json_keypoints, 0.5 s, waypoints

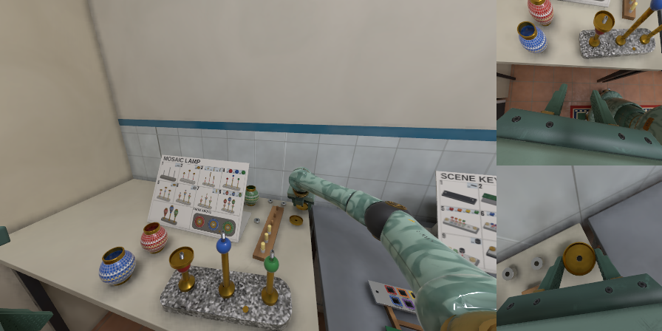R 592 -653 38, 20 -46 -86, -91 -41 1, 57. L 483 97 180, 23 -45 -86, -89 -46 0, 45. Base. Head -36 20. Camera 201 -55 482, 76 -55 -34, -59 -81 0
{"right": {"points": [568.4, -596.8, 141.6, 627.1, -637.1, 37.7, 557.1, -668.2, 38.4]}, "left": {"points": [456.0, 151.1, 283.7, 454.6, 82.2, 180.2, 512.3, 112.1, 180.0]}, "base": [0.0, 0.0, 0.000], "head": [-0.628, 0.350]}

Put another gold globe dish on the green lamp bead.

{"right": {"points": [529.8, -561.5, 149.0, 539.9, -629.6, 45.2, 477.3, -606.9, 45.6]}, "left": {"points": [456.0, 151.3, 283.6, 454.7, 82.5, 180.1, 512.3, 112.3, 179.9]}, "head": [-0.626, 0.351]}
